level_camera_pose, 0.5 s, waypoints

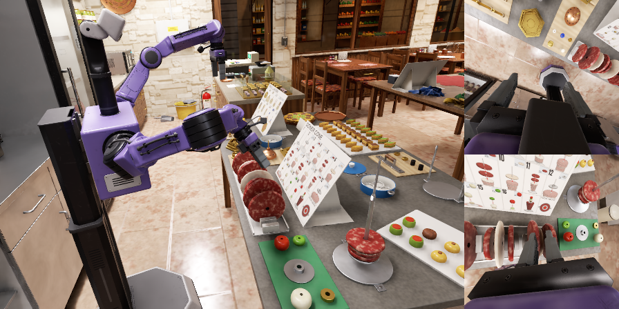R 91 474 930, 53 82 -22, 26 -41 -88, 19. L -81 236 1466, 0 100 0, 39 0 -92, 94. Base. Camera 693, -2 42 91, 100 6 0
R523619483553582478526459412019 L480559616500600500539500408094 B500500500

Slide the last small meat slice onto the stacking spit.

R505622507536593502516495401019
